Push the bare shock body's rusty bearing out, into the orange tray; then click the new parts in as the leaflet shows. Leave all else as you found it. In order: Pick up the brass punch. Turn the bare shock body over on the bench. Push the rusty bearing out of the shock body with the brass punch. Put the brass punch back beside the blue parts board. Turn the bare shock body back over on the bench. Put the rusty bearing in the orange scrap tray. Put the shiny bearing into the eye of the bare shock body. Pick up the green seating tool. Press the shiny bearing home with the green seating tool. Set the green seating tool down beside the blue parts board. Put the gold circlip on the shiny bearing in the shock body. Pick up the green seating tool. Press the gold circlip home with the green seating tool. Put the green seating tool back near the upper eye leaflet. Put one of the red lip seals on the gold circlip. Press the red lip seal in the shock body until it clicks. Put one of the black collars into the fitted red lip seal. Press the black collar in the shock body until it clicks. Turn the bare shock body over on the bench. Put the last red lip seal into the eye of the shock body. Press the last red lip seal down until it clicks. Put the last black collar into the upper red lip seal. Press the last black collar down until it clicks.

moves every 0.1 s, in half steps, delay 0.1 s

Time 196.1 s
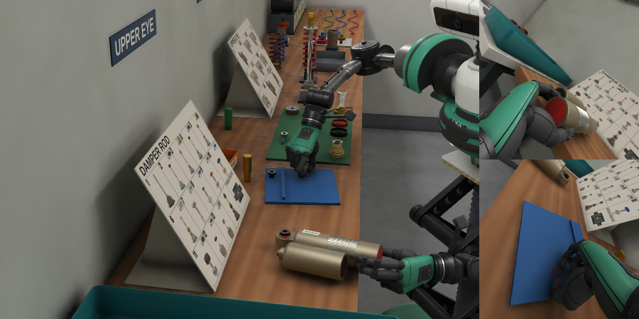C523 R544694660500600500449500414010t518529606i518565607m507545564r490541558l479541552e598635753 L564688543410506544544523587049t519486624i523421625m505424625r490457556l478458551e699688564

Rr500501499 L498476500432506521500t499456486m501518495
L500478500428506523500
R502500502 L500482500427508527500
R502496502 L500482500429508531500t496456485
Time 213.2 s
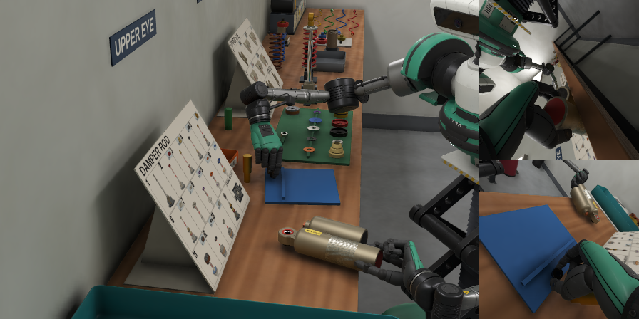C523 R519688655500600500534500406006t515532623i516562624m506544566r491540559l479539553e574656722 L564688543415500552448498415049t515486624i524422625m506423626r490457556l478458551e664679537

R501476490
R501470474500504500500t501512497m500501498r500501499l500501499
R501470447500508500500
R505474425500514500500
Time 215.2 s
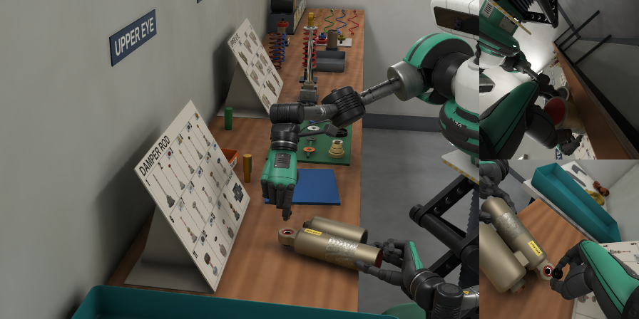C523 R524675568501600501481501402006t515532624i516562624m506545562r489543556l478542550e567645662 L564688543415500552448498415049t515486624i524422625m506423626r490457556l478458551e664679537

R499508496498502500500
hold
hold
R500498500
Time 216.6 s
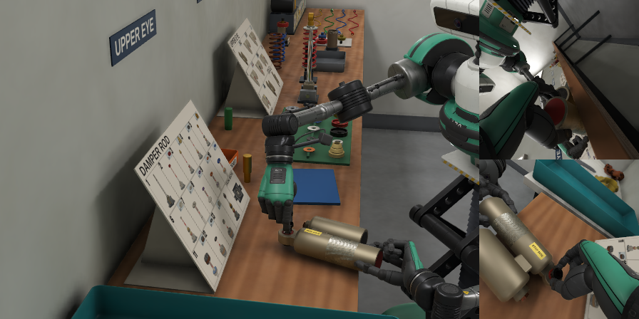C523 R524681568513599510481513403006t515532624i516562624m506545562r489543556l478542550e569637654 L564688543415500552448498415049t515486624i524422625m506423626r490457556l478458551e664679537

Re498498502
hold
hold
hold
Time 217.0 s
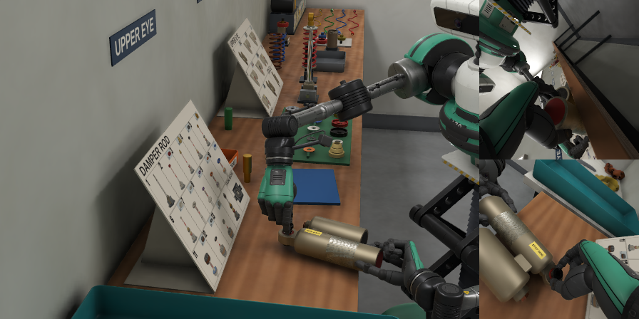C523 R524681567513599510480512403006t515532624i516562624m506545562r489543556l478542550e569637654 L564688543414500552448498415049t515486624i524422625m506423626r490457556l478458551e664679537

Rt501506498i501495499
Rt500499500i500499500
Ri500501500
Rt500499500i500502500
R500504502t500499500i500503500
Rt500499500i500504501
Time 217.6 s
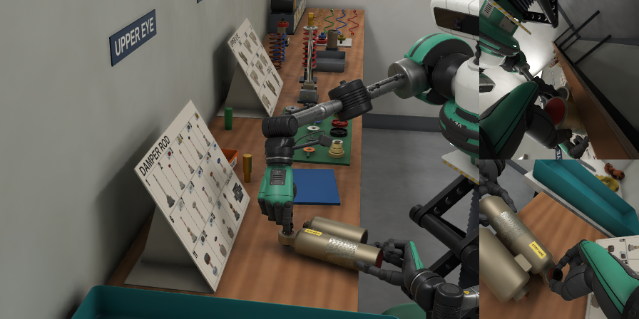C523 R524681567513599510480512403010t515529624i516563624m506545562r489543556l478542550e569637654 L564688543414500552448498414049t515486624i524422625m506423626r490457556l478458551e664679537

Rt500499500
Ri499504501
Ri499505501
hold
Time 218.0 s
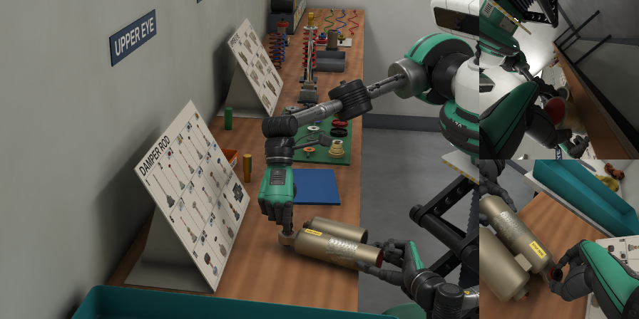C523 R524681567513599510480512403011t515528624i516563624m506545562r489543556l478542550e569637654 L564688543414500552448498414049t515486624i524422625m506423626r490457556l478458551e664679537

R500500502i499506501
R500496502
R500488502
R501482504i500505501e495484507
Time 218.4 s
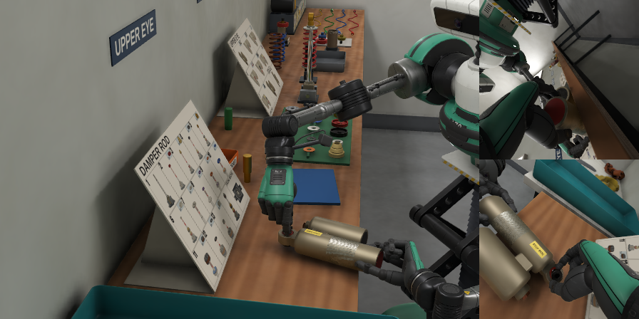C523 R524681568513599510480513403012t515528624i515566624m506545562r489543556l478542550e569637654 L564688543414500552448498414049t515486624i524422625m506423626r490457556l478458551e664679537

R501480510t500498500i501500500m500499503r500498502l500499502e490486517
R502484518t500497500i500498500m500499506r500499504l500499503
R505492522i500498500m500500507r500498507l501498506
R505496520m500500506l501499503
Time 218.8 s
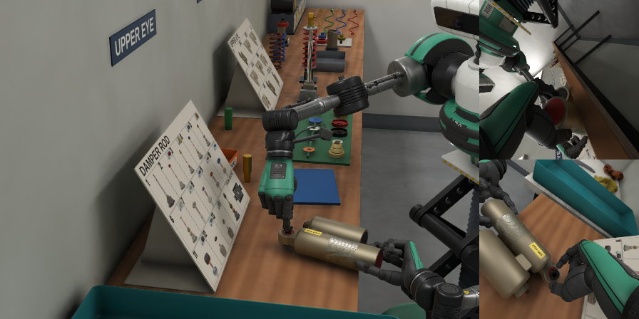C523 R524678569513599510480513403015t515527624i515569625m506544565r490542558l478541552e567635657 L564688543415500552448498415049t515486624i524422625m506423626r490457556l478458551e664679537

R504498512i500500501m500500502r500500503
Rm500500502r500500502l500500502
R500500502i500499500m500500502r500500502
hold
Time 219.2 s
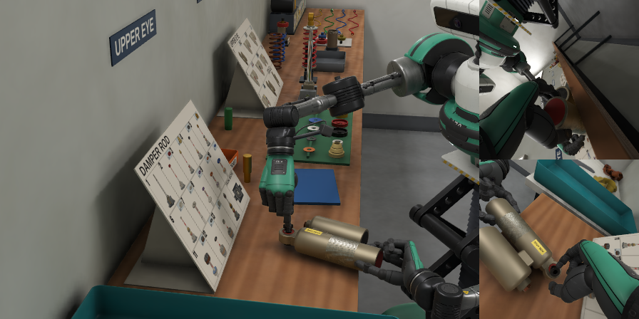C523 R525677572513599510480513403016t515525624i515570626m507544570r490541563l478540556e566636661 L564688544415500552448498415049t515486624i524422625m506423626r490457556l478458551e663679537

Rm500500502r500499501l501500501
R500502502
R502506504
R505510505l500499501
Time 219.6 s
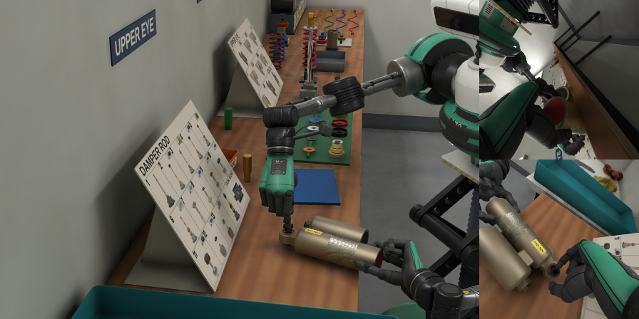C523 R525677572513599510480513403016t515525624i515569625m507543573r490540565l479540558e565637661 L564688543415500552448498415049t515486624i524422625m506423626r490457556l478458551e663679537

R503514506i500498499
R501516506
R499518504
R499520504
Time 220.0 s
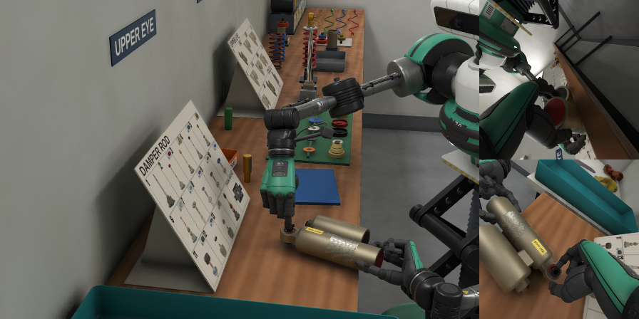C523 R526679572513599510481512403016t515525624i515569625m507544573r490540565l478539559e565638662 L565688544415500553447498415049t515486624i524422625m506423626r490457556l478458551e663679537

R499522504
R501522504
R501520504i500496500
R501524506
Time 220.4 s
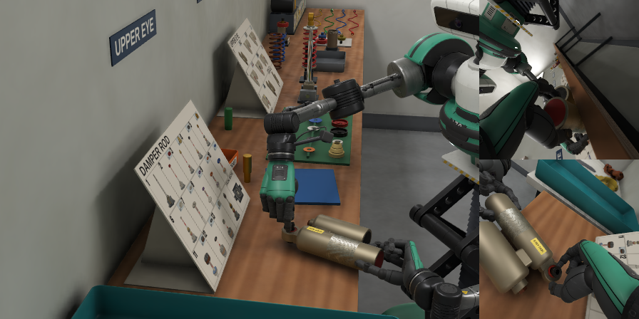C523 R526681572513599509481512403016t515525624i515569624m507544573r490540565l478539559e566639662 L565688544416500554446497416049t515487624i524422625m506424626r490457556l478458551e663679537

R499530506
R497534506i499498501
Ri499500502
hold
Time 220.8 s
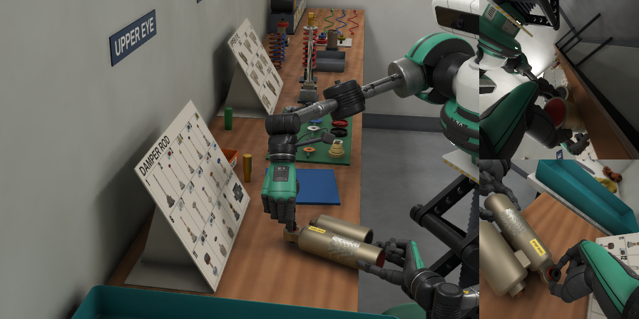C523 R526681571512599508481510402014t515525624i516564624m507544573r490540565l478539559e566640662 L565688544416500554446497416049t515486624i524422625m506424626r490457556l478458551e663679537

Ri498506503
Ri498509503
Ri498511503
R493532511i497513503
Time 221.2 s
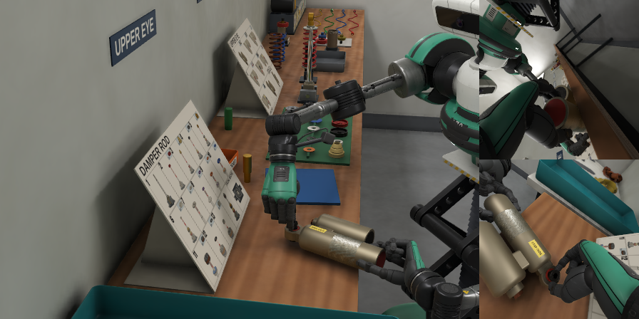C523 R526682571513599508481510402012t515525624i516560624m507544573r490540565l478539559e566640662 L566688544416500555445497416049t515486624i524422625m506423625r490457556l478458551e663679537

R493536511i497514503
R493540509i497516503
R493542509i497517503
R493544509i496519503
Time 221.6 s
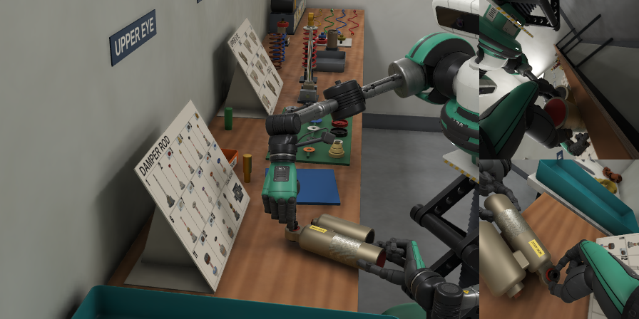C523 R526682572513599507481510402012t515525624i516561624m507544573r490540565l478539559e566640662 L566688544416500555445497416049t515486624i524422625m506423625r490457556l478458551e663679537

Ri496521503
Ri496522503 Lt499456486m500518495
Ri496523503
Ri496524503
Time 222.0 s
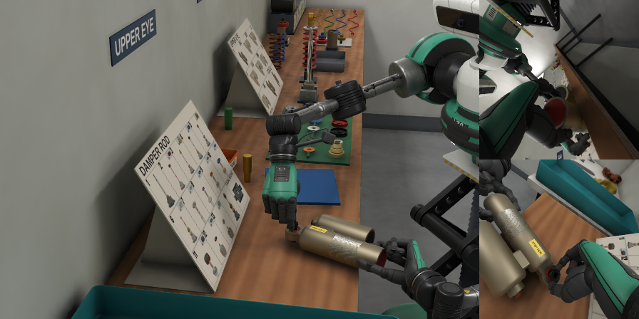C523 R527682572512599507481509402013t515525624i516562624m507544573r490540565l478539559e566640662 L566688544416500554446497416049t515486624i524422625m506423625r490457556l478458551e663679537

Ri496524502
R491548509i496525502
R491550509i496525502
R493550509
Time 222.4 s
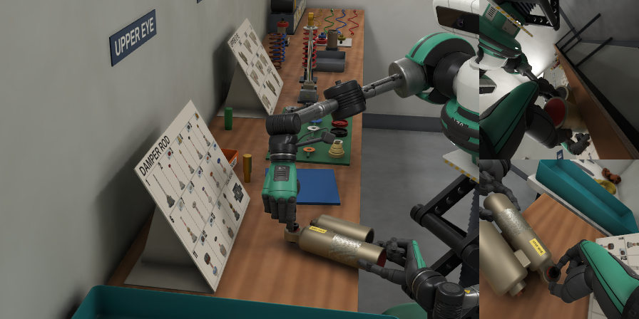C523 R526681572512599506481509402015t515525624i516566624m507544573r490540565l478539559e566640662 L566688544416500554446497416049t515486624i524422625m506423625r490457556l478458551e663679537

hold
hold
hold
R491548509
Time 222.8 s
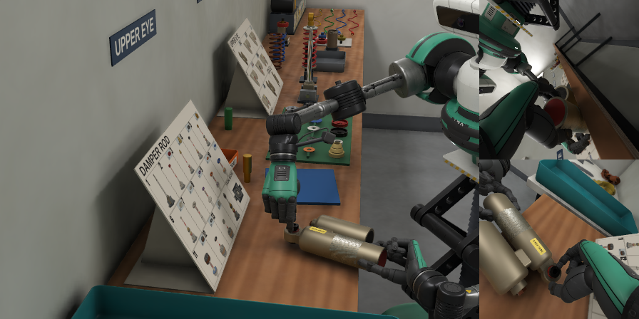C523 R526681572512599506481508402016t515525624i515568625m507544573r490540565l478539559e566640663 L566688544415500553447497415049t515486624i524422625m506423625r490457556l478458551e663679537

R491544509i495521502
R491538509510502501500
R491532509508502503500
R489530511505502509500i496517500
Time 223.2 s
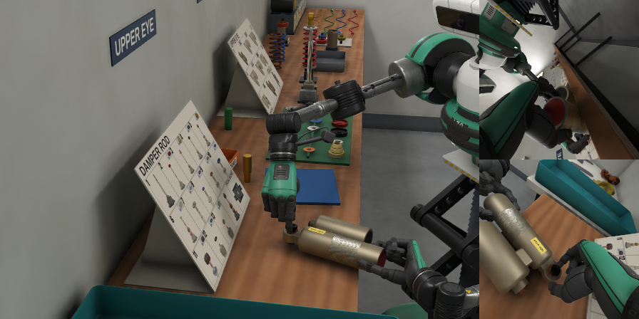C523 R526681572511599506480508402019t515525624i514574627m507544573r490540565l478539559e565641664 L566688544415500553447497415049t515486624i524422625m506423626r490457556l478458551e663679537

R490530513502502514500i497513500
R490528513502504514500i498509499
R491520509501502510500i499502500
R493520507503502506500i500498500
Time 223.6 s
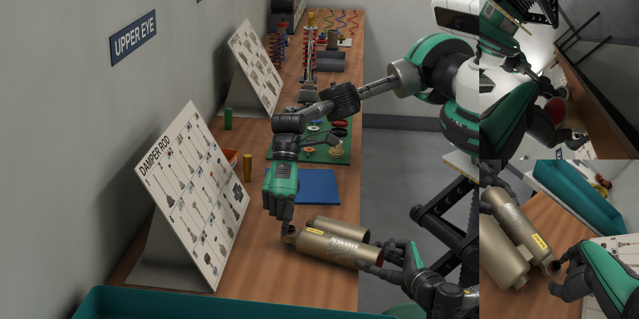C523 R525682573502600503479503402023t515525624i513583626m507544573r490540565l478539559e564643670 L565688544415500553447497415049t515486624i524422625m506423626r490457556l478458551e664679537

Ri500495500
Ri501490499
Ri501487499
Ri502487499
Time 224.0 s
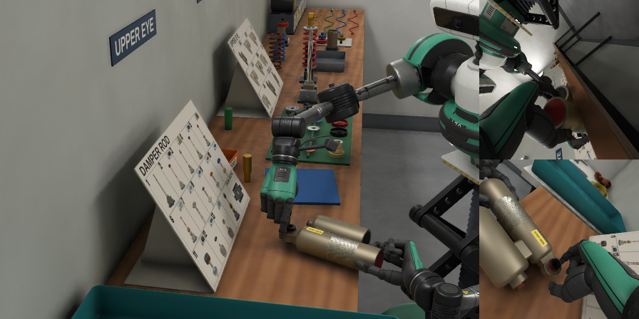C523 R523684574501600504478504402022t515525624i513581626m507544573r490540565l478539559e564644670 L564688544415500553447497415049t515486624i524422625m506423626r490457556l478458551e663679537

Ri502486499
Ri502486498
Rt500493500i502494498r500500501
R500500500t500491500i502499499m500500501
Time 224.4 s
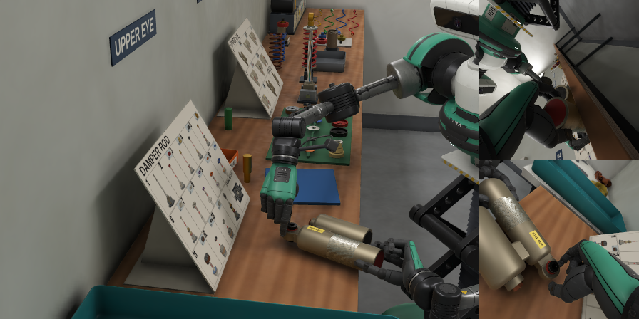C523 R524684574501600504478504403020t515524624i514573625m507544573r490540565l478539559e564644670 L565688544416500554446497416049t515486624i524422625m506423625r490457556l478458551e663679537

Ri502501499
Rl501500501
Ri501499499
R502498500i501498500
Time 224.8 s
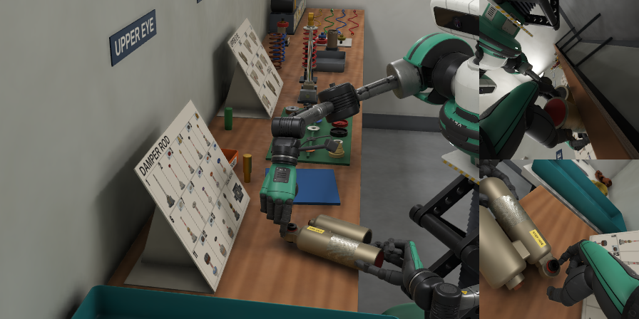C523 R523684574501600504478504403030t515516624i515578625m507543574r490540566l479539559e564644670 L565688544416500554446497416049t515486624i524422625m506423625r490457556l478458551e663679537

hold
R502496498
R501498496i500495500
R501498496
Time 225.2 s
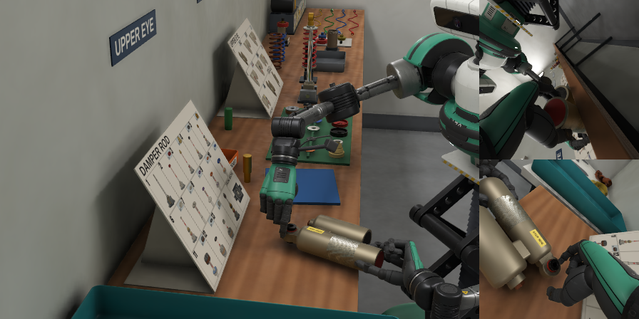C523 R523684574501600504478504403030t515516624i515579625m507543574r490540566l479539560e564644669 L565688544416500554446497416049t515486624i524422625m506423625r490457556l478458551e663679537

R501496496
R501490496
R501486496t501503500i501499500 Lt498456486
R501478496t501504500i501496500
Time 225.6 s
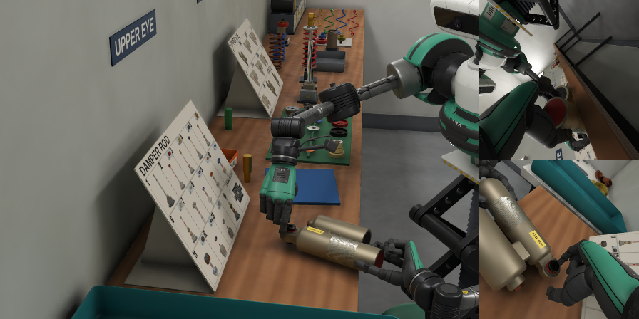C523 R523683573501600504478505403029t515516624i515578625m507543574r490540566l479539560e564643668 L565688544415500553447497415049t515486624i524422625m506423625r490457556l478458551e663679537

R502472498t501508499i501491499m500500498r500500498l500501498
R502472500t501509499i501490499m500500497r500500497l500500497
R504478501t500509499i500491499m500500497l501500497
R509486507498500500500t499497501i499503501m499500500r500500499l501500500
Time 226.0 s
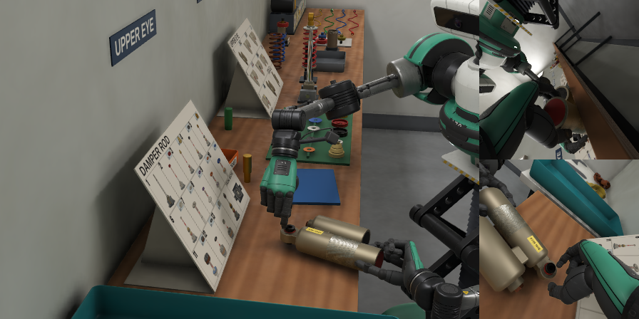C523 R524678572501600504478504402015t516526623i516568624m507544571r490540563l479539557e564641668 L565688543415500553447498415049t515486624i524422625m506423626r490457556l478458551e663679537

R513492510t499499501i499501501m500500503r500500503l500500503e493500527
R516498514496500501500t500502500i500498500m500500503r500500502l500500502
R516500514t499500500i499500500m500500502r500500502l500500502
R512500513496500501500t500502500i500498500
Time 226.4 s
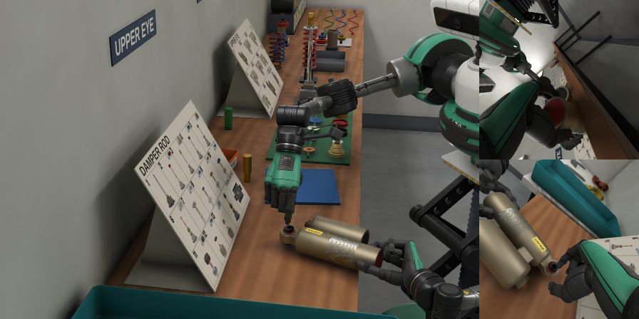C523 R526677574500600502478502402015t515526624i515568625m506543574r490540565l479539559e563641672 L564688543415500552448498415049t515486624i524422625m506423626r490457556l478458551e664679537

R509500507t500499500i500501500
R504500503
Rt500499500
hold
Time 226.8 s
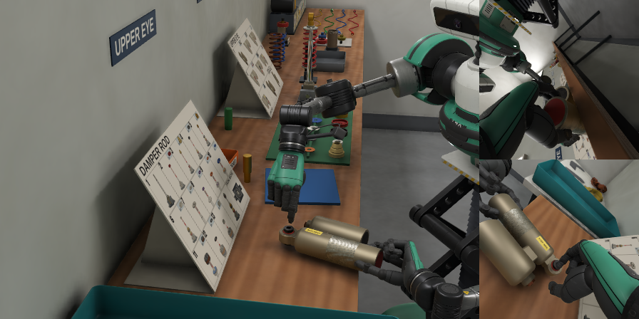C523 R527678576500600501478501402016t515525624i515569625m506543574r490540566l479539560e562643675 L564688543415500552448498415049t515486624i524422625m506423626r490457556l478458551e664679537

hold
R498500496500498500500
R495502493
R495504489
R496504488498500500500
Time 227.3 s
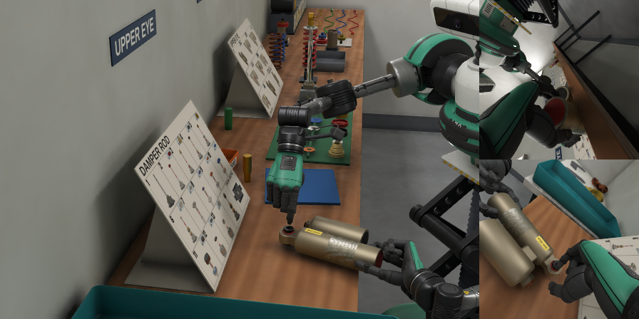C523 R527678574500600501479501402016t515525624i515569625m506543574r490540566l479539560e563642673 L564688543415500552448498415049t514486624i524422625m506423626r490457556l478458551e664679537

R497506494
R498506498
R500508500
R500512500
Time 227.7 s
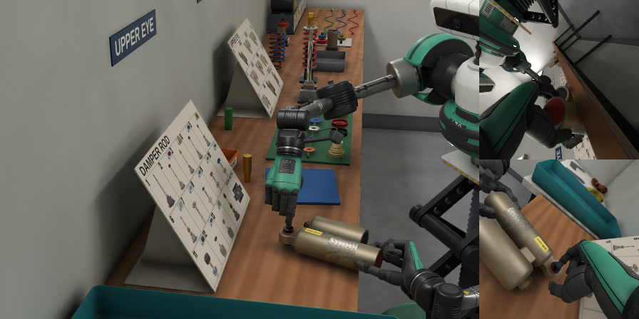C523 R526679573500600500479500402016t515525624i515569625m506543574r490540566l479539560e563643673 L564688543415500552448498415049t514486624i524422625m506423626r490457556l478458551e664679537

R502514502
R500514502
R500518502i500500501
R500522502
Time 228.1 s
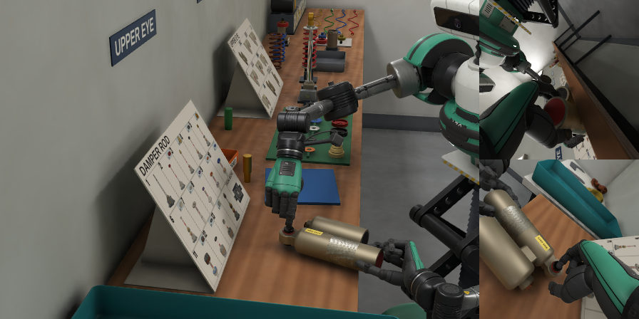C523 R526681573500600499479499402016t515525624i515568625m506543574r490540566l479539560e563644673 L565688543414500552448498414049t515486624i524422625m506423626r490457556l478458551e664679537

R500526502
R499532504i499503501
R497536504
R497540506i499506501
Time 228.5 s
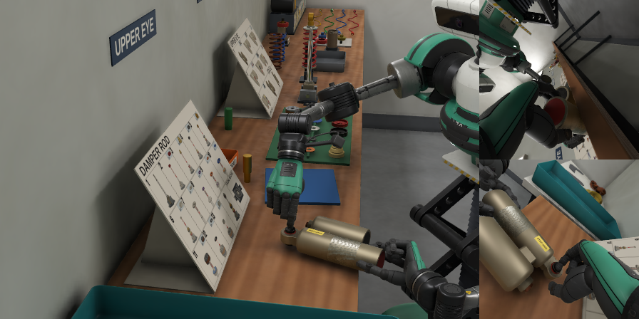C523 R527681572499600497479497402014t515525624i516564624m506543574r490540566l479539560e564645673 L565688543415500552448498415049t515486624i524422625m506423626r490457556l478458551e664679537

R495540507i499508502
Ri498510502
Ri498511503
Ri498513503
Ri498514503
R493536505i498515503
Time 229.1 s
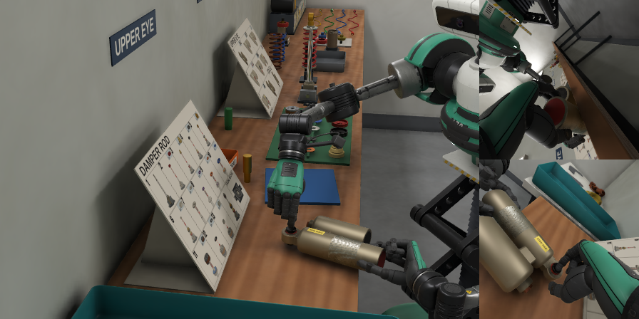C523 R527681573499600497479496402013t515525624i516563624m506543574r490540566l479539560e564645673 L566688544415500552448498415049t515486624i524422625m506423626r490457556l478458551e664679537

R493530505i498516503
R494518503
R496502502i498516502
R500480500 L492500503
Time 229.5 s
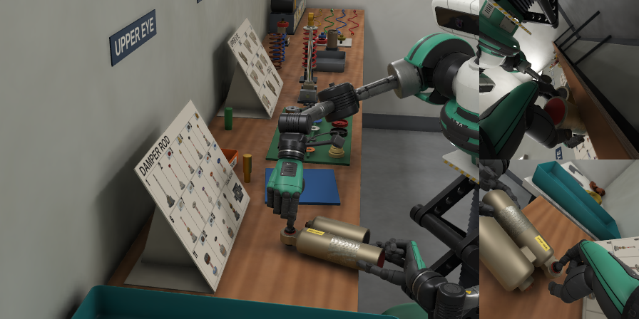C523 R527681573499600498479498402016t515525624i515567626m506543574r490540566l479539560e563645673 L565688543414500552448498414049t515486624i524422625m506423626r490457556l478458551e664679537

R502454498i499513501 L491500507
R503430494t500496500i500513499 L486500516496504499500
R504420498t500490500i501505498 L481500523t500456485i497523495m501518495
R502422500t500490500i501499498e495456493 L473500528498504496500
